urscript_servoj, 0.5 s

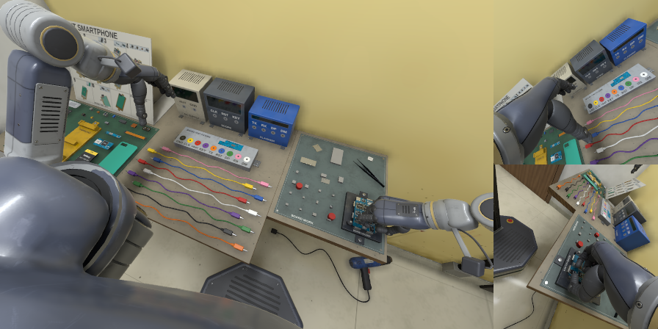R joints 78 69 -97 100 105 -72 -72, 376 -229 23, 0 4 -100, 2 100 4, 5, tips 17 32 107, 18 61 108, 6 43 73, -10 41 65, -21 39 59. L joints 85 69 -45 114 73 -102 12, 390 392 236, 0 0 -100, -100 0 0, 96, tips 15 12 123, 21 -106 124, 4 -106 125, -13 -107 122, -28 -104 102. Torso joints 523. Base. Camera 99 27 571, 52 21 -83, 37 -93 0
servoj([1.3628, 1.1986, -1.6966, 1.7383, 1.8318, -1.2548, -1.2619]) # right
rq_move(242) # right
set_thumb([0.017, 0.032, 0.107]) # right
set_index([0.018, 0.061, 0.108]) # right
set_middle([0.006, 0.043, 0.073]) # right
set_ring([-0.010, 0.041, 0.065]) # right
set_little([-0.021, 0.039, 0.059]) # right
servoj([1.4785, 1.1956, -0.7923, 1.9816, 1.2773, -1.7844, 0.2022]) # left
rq_move(0) # left
set_thumb([0.015, 0.012, 0.123]) # left
set_index([0.021, -0.106, 0.124]) # left
set_middle([0.004, -0.106, 0.125]) # left
set_ring([-0.013, -0.107, 0.122]) # left
set_little([-0.028, -0.104, 0.102]) # left
set_torso([0.523])
set_base([0.000, 0.000, 0.0000])

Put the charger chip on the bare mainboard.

servoj([1.1958, 1.2236, -1.6900, 1.7837, 1.7488, -1.1536, -1.0227]) # right
set_middle([0.006, 0.043, 0.074]) # right
servoj([1.4787, 1.1936, -0.7945, 1.9814, 1.2752, -1.7829, 0.2009]) # left
set_base([0.000, 0.000, -0.0001])
